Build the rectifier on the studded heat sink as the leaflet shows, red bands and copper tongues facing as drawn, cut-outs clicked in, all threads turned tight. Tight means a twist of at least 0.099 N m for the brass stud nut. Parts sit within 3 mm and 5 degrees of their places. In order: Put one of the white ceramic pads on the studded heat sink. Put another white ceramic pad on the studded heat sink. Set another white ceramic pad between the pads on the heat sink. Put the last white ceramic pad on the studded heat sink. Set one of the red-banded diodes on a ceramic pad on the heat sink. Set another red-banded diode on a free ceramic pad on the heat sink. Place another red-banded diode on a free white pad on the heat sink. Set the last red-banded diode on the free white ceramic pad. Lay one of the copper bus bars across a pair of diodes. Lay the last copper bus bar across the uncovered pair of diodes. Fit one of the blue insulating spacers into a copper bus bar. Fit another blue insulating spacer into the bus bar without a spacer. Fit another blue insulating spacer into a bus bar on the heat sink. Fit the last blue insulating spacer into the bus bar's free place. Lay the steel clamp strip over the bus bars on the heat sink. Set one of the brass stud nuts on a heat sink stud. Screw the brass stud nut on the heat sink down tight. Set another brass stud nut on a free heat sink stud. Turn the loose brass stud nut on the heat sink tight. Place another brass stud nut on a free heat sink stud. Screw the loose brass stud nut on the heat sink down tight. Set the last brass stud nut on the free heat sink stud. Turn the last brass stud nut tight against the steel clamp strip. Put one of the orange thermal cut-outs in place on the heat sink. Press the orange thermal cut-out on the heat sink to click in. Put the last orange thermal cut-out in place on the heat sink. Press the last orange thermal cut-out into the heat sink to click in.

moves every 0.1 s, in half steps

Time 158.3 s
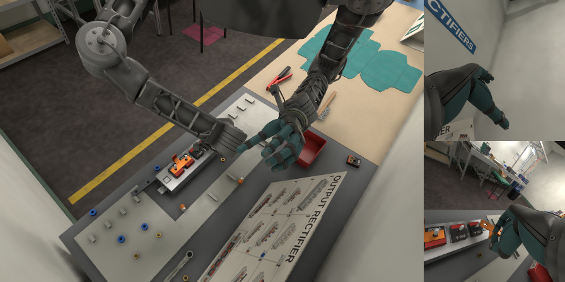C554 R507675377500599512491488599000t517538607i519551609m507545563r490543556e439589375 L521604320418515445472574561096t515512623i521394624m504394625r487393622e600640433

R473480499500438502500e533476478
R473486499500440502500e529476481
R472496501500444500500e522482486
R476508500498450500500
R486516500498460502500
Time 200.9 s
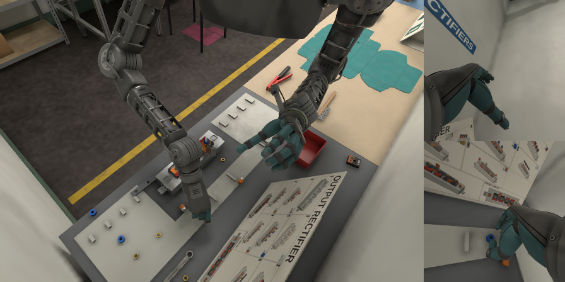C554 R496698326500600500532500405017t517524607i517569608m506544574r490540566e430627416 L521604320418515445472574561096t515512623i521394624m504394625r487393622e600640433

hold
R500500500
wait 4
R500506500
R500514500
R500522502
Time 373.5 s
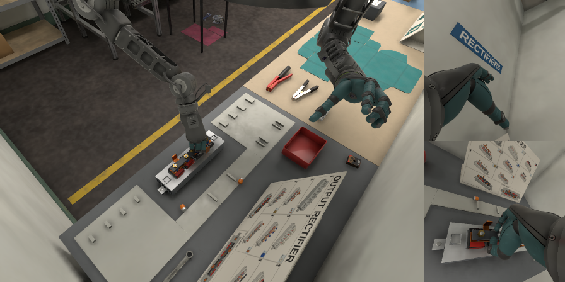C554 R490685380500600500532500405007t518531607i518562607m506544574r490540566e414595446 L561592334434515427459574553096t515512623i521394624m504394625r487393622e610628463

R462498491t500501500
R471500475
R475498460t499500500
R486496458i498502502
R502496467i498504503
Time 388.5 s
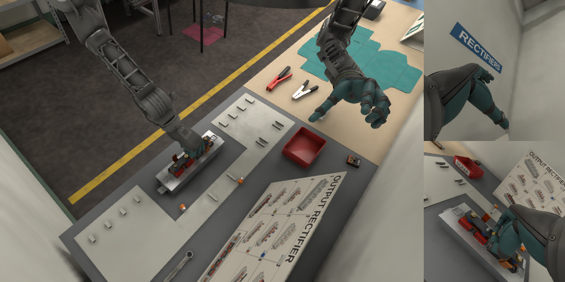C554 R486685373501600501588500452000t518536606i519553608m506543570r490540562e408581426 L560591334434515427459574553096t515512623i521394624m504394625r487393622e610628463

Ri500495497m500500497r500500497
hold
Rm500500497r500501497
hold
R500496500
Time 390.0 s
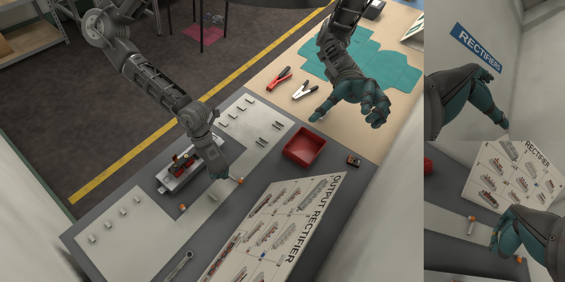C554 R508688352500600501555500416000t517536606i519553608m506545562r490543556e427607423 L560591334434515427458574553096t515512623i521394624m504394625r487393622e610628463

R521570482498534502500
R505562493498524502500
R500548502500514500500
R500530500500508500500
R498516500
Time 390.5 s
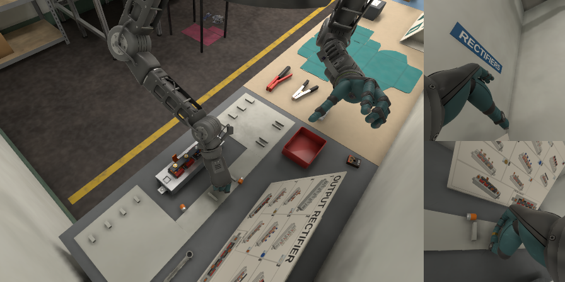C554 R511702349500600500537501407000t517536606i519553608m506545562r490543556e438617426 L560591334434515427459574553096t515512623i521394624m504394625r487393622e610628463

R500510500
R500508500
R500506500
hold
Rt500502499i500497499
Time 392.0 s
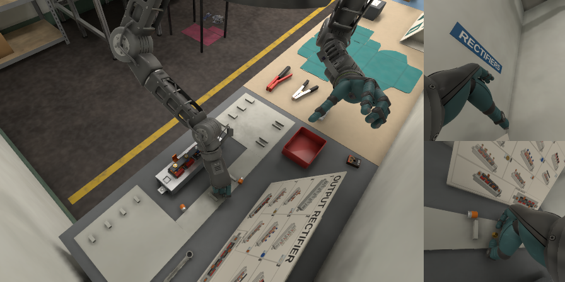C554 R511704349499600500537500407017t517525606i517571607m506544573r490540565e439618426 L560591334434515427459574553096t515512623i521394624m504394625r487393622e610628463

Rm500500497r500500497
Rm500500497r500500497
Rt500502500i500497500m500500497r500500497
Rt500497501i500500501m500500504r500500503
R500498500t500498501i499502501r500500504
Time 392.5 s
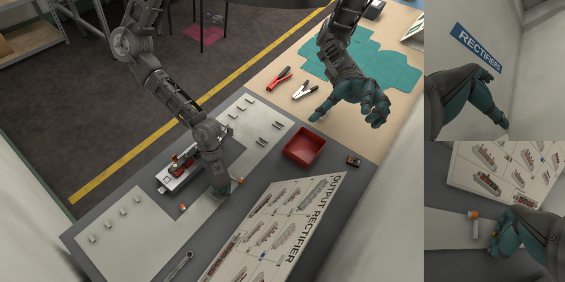C554 R511704349499600500537500407011t517528606i518564607m507543571r490540563e439618426 L560591334434515427459574553096t515512623i521394624m504394625r487393622e610628463

R500494500
R502492500
R504492497
R503494495
R503498493
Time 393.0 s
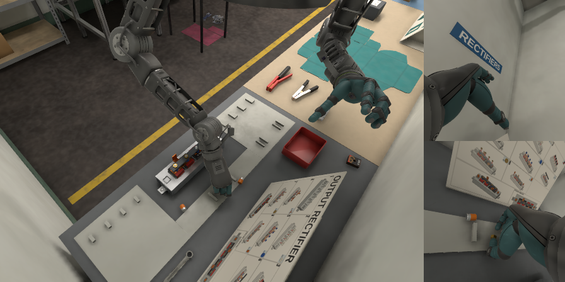C554 R512702349499600500537500407013t517527606i517567608m506544574r490540566e439618426 L560591334434515427459574553096t515512623i521394624m504394625r487393622e610628463

R503500493
R505500493
R505500493
R503500493
R501500494
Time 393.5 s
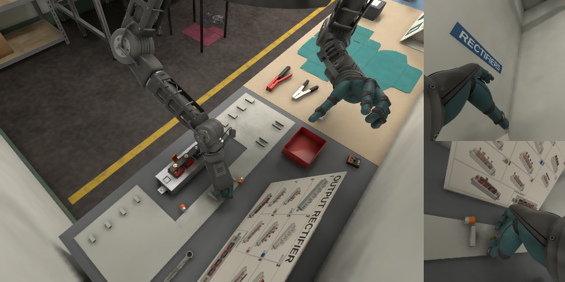C554 R513702347500600500537500407013t517527606i517567608m506544574r490540566e440618424 L560591334434515427459574553096t515512623i521394624m504394625r487393622e610628463

R501500494
R501496496
R502490498500496500500
R496484501500494500500
R491480504500490500500
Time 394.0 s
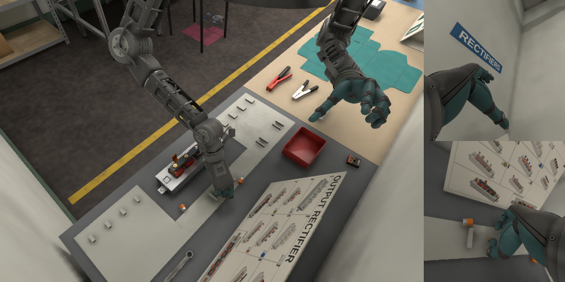C554 R512700346499600500539500408013t517527606i517567608m506544574r490540566e439617423 L561591334434515427459574553096t515512623i521394624m504394625r487393622e610628463

R489482506500490500500
R491486506500492500500
R494490503
hold
hold
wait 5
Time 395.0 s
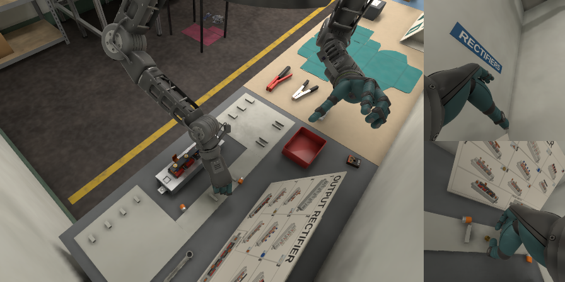C554 R511697347499600500544500410013t517527606i517567608m506544574r490540566e435614423 L560591334434515427459574553096t515512623i521394624m504394625r487393622e610628463

R502504502500504500500
R502508502500510500500
R505512503500518500500
R505516505500524500500
R505520505500522500500
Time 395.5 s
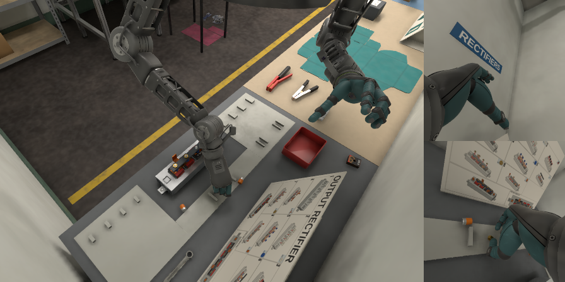C554 R512700348500600500531500405013t517527606i517567608m506544574r490540566e439618426 L560591334434515427459574553096t515512623i521394624m504394625r487393622e610628463

R503524504500516500500
R500520500
R500514498
hold
R501502496
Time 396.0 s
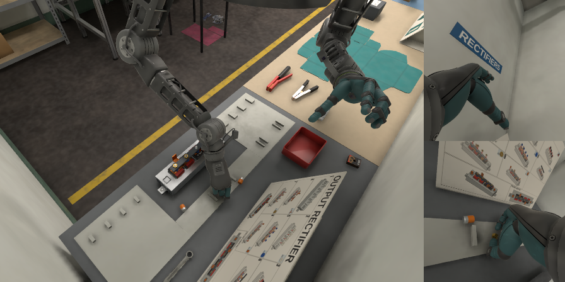C554 R512704348500600500526500403013t517527606i517567608m506544574r490540566e443621428 L560591334434515427459574553096t515512623i521394624m504394625r487393622e610628463

R501498494
R501498494
R501496494
R503496493
R503496493
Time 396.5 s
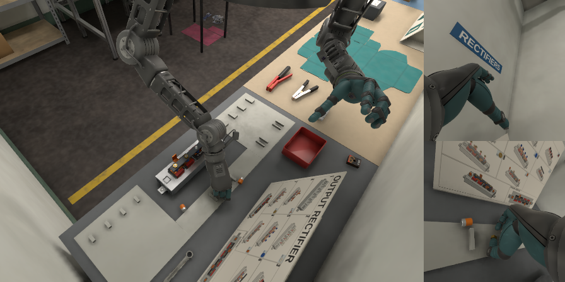C554 R512703346500600500526500403013t517527606i517567608m506544574r490540566e443621427 L560591334434515427459574553096t515512623i521394624m504394625r487393622e610628463

R503498493
R501498494500502500500
R503496493
R503496493
R501496494
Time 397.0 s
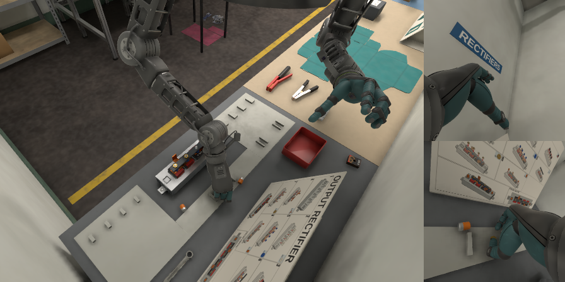C554 R513702344500600500525500403013t517527606i517567608m506544574r490540566e444621426 L560591334434515427459574553096t515512623i521394624m504394625r487393622e610628463

R499492496
R498486498e491492494
R492482503
R488482510
R488486512
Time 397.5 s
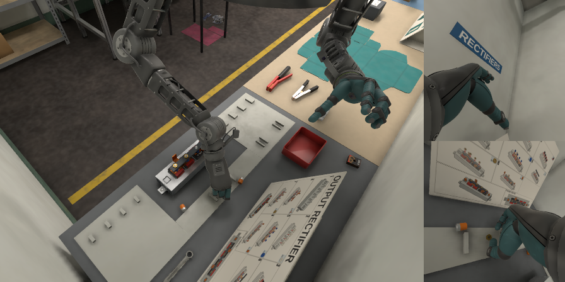C554 R511698345500600500525500403013t517527606i517567608m506544574r490540566e441619426 L560591334434515427459574553096t515512623i521394624m504394625r487393622e610628463

R492490510
hold
hold
hold
R500500500
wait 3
R506506499500498500500
R510512498500496500500
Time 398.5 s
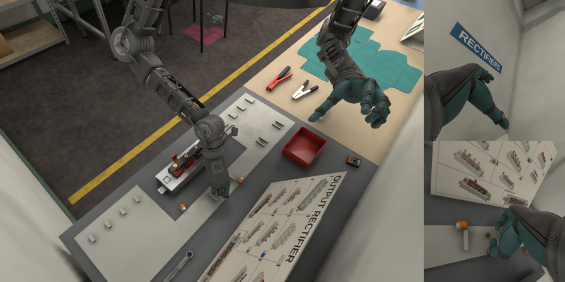C554 R511698346500600500526500403013t517527606i517567608m506544574r490540566e440619426 L560591334434515427459574553096t515512623i521394624m504394625r487393622e610628463

R513520496500496500500
R511528496500496500500
R508524499
R502516500500498500500
R500508500
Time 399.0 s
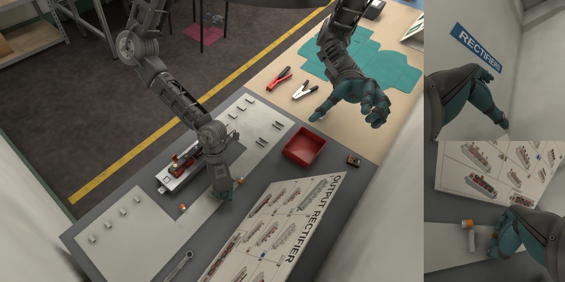C554 R513703345500600500529500404013t517527606i517567608m506544574r490540566e443620425 L560591334434515427459574553096t515512623i521394624m504394625r487393622e610628463

hold
hold
Rt501505500i501495500
hold
hold
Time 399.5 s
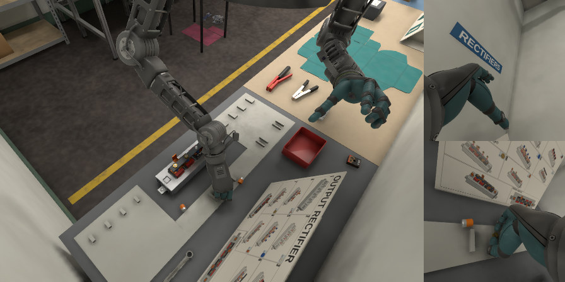C554 R513704345500600500529500404007t518531606i518563608m506544574r490540566e443620425 L560591334434515427459574553096t515512623i521394624m504394625r487393622e610628463

Rt500502500i500495500
Ri500495500
Rt499501500i500495500
Rt500503500i501495500
Rt500500499i500499500
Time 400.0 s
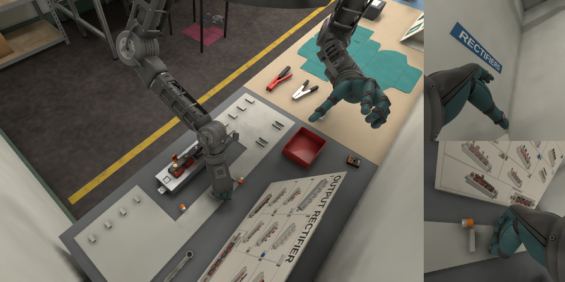C554 R513704345500600500529500404003t517533607i518557608m507544574r490540566e443620425 L560591334434515427459574553096t515512623i521394624m504394625r487393622e610628463

Rt501502498i501498498m500500498r500500499
Rt501504497i501496497m500500497r500500497
Rt501504498
Rt500504499i500495498m500500497r500500497
Rm500500497r500500497
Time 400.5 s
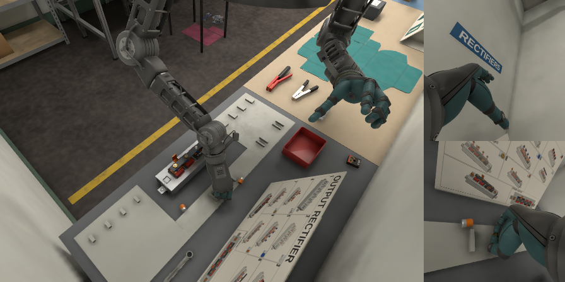C554 R513704345500600500529500404002t518534606i518558608m507544571r490541562e443620425 L560591334434515427459574553096t515512623i521394624m504394625r487393622e610628463

Rm500500497
Rm500500497r500500497
hold
R500492500m500500497r500501497
R500482500
R498468500m500500497r500501498
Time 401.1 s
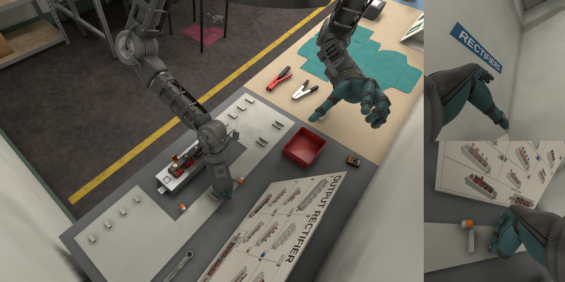C554 R513702345500600500529500404002t518534606i518557608m507544566r490541558e443620425 L560591334434515427459574553096t515512623i521394624m504394625r487393622e610628463

R497456505
R483446521m500501498r500501499
R470440540500498500500e443468524
R454442563e428454539
R443446577500498500500
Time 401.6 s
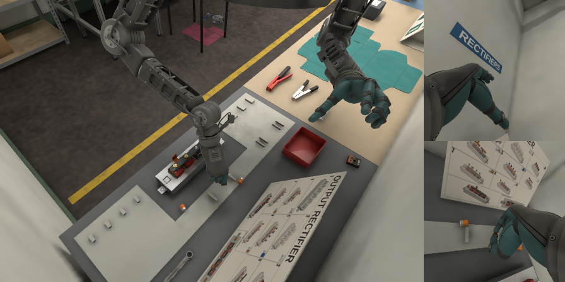C554 R507687353500600500529500404003t518534606i518557608m507545563r490542556e431613431 L560591334433515427459574553096t515512623i521394624m504394625r487393622e610628463

R438448584500498500500
R437450582500498500500
R444460575
R454474563500498500500
R471500542
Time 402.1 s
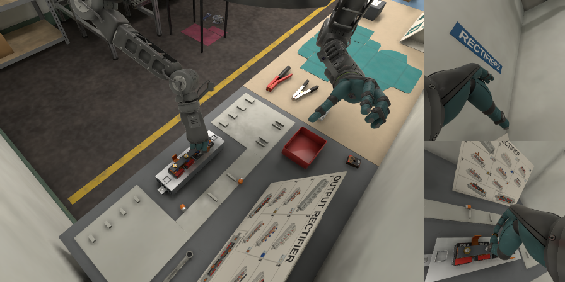C554 R492676374500600499531499405003t518534606i518557608m507545563r490543556e413594444 L560591334433515427459574553096t515512623i521394624m504394625r487393622e610628462

R485524521
R495528507
R498520502
R498514500
R500512500
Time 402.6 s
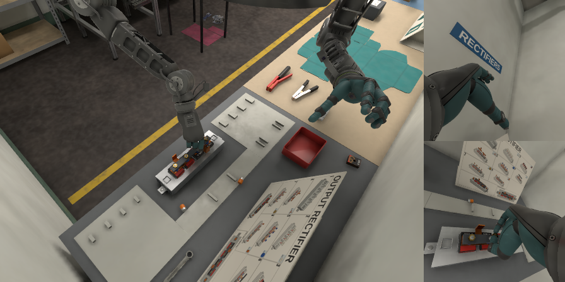C554 R489681377500600499531500405003t518534606i518557608m507545563r490543556e413594446 L560591334434515427459574553096t515512623i521394624m504394625r487393622e610628463

hold
hold
hold
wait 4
R500502498
R502502498
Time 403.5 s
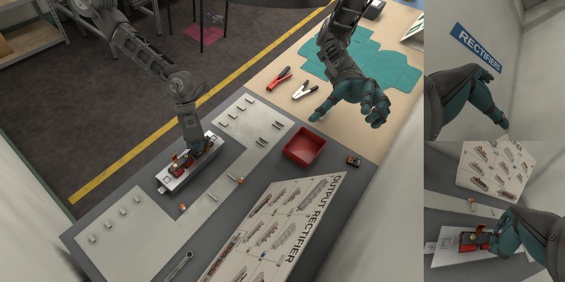C554 R489682376500600499531500405003t518534606i518557608m507545563r490543556e413594446 L560591334434515427459574553096t515512623i521394624m504394625r487393622e610628463

R502504498
R500504500
R500504500
R500504500
R500506500
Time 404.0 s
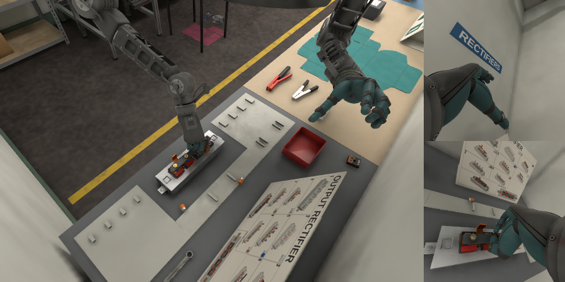C554 R490683376500600499531500405003t518534606i518557608m507545563r490543556e414595446 L560591334434515427459574553096t515512623i521394624m504394625r487393622e610628463

R500506500
R500504500
R500504500
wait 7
Rt500502499i501497498
Rt499500500i500499500
Rt500498500i500502500
R500502500t500496500i499504500
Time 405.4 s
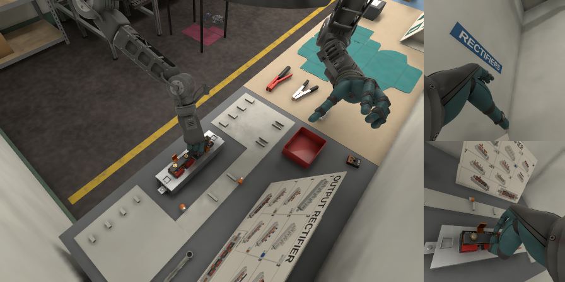C554 R490684376500600499531500405003t518533606i518558608m507545563r490543556e414596446 L560591334434515427459574553096t515512623i521394624m504394625r487393622e610628463

hold
Rt500498500i499504500m500500502r500499501
Rt500501500i500502500m500499505r500499505
Rm500500506
R507502503m500500506r500499506
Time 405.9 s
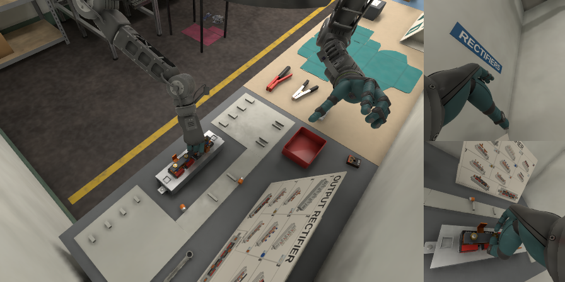C554 R490684376500600499531500405008t518531606i518563608m507544568r490541560e414596446 L560591334434515427459574553096t515512623i521394624m504394625r487393622e610628463

R517506507m500500506r500499505
R513508514r500499504
R489504518
R470500511r500500501
R464500494
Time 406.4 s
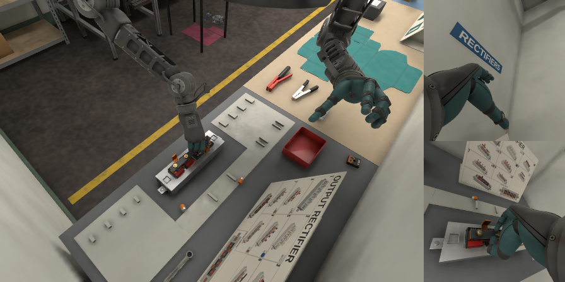C554 R490685380500600499531499405008t518531606i518565609m507544573r490540565e414595448 L561591334434515427459574553096t515512623i521394624m504394625r487393622e610628463

R467502475500500502500
R480500467i500496498e498498476
R512500474m500499501
R536500486
R536500508
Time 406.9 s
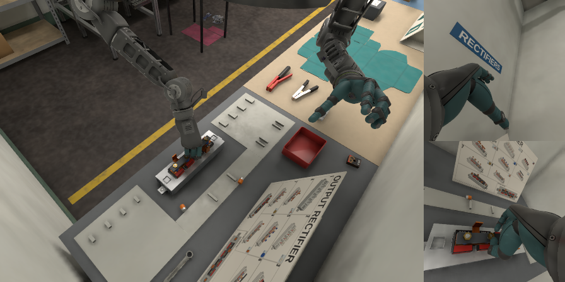C554 R488685374499600500531500405008t515530606i518562607m507543574r490540566e414596444 L560591334434515427458574553096t515512623i521394624m504394625r487393622e610628463

R533498525i500500501
R522500531
R492500526t503502499
R466500514t501501500
R462500494t499500500
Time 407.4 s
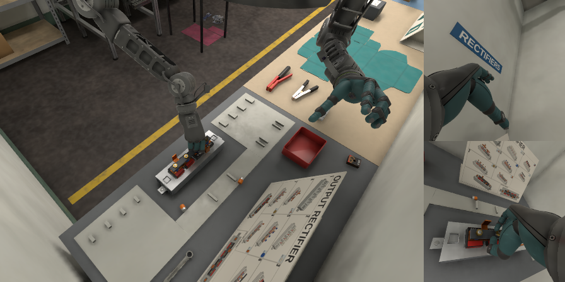C554 R490685380500600499532499405007t518531606i518564609m507543574r490540566e414595447 L561591334434515427459574553096t515512623i521394624m504394625r487393622e610628463

R469502475t499500500
R480500467i499496498
R512500474i500498498
R536500486i500500499
R536500506
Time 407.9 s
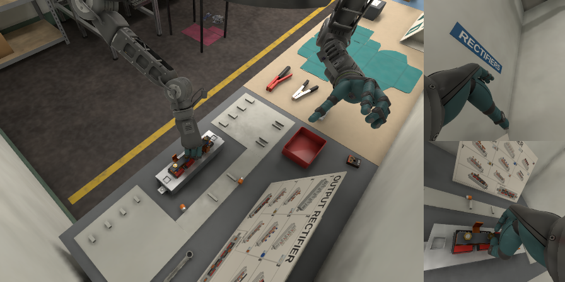C554 R488685373499600500531500405007t515530607i518562607m507543574r490540566e414596444 L560591334434515427459574553096t515512623i521394624m504394625r487393622e610628463

R533498525
R522500533t506501499
R495500527t505502499
R466500514t501500500
R462500492t499500500
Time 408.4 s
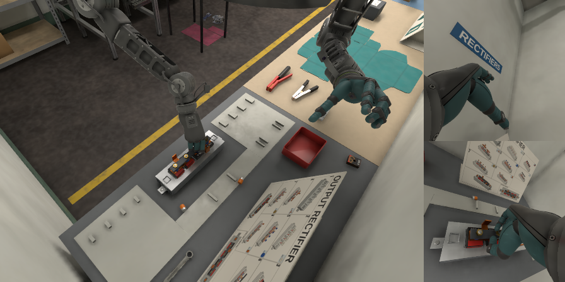C554 R490685380500600500532500405007t519532606i518565608m507543574r490540566e414595447 L561591334434515427459574553096t515512623i521394624m504394625r487393622e610628463

R469502473
R480500469i500496499
R512500474
R536500486i500499500
R536500506
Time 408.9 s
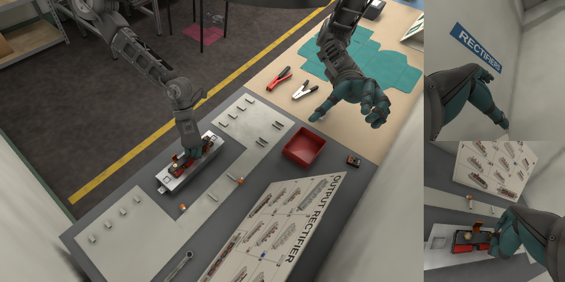C554 R488685373499600500531500405008t515530607i518562607m507543574r490540566e414597445 L560591334434515427459574553096t515512623i521394624m504394625r487393622e610628463

R533498525e507510503
R522500531t505502499e497496509
R492500526t503502499
R466500514t501501500
R462500494
